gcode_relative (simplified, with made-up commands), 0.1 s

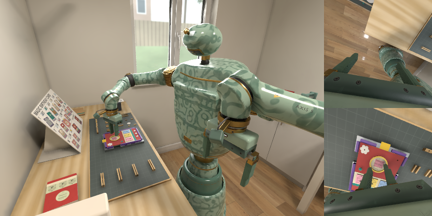R 447 -303 70, 1 0 -100, 35 -94 0, 32. L 336 319 250, -1 0 -100, -1 -100 0, 110. Base. Camera 661 496 555, -52 -76 -39, -83 56 1

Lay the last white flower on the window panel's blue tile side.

T1 G91 G1 X-15.2 Y-16.1 Z-0.4 A0.1 B-0.2 C0.3 S31.7
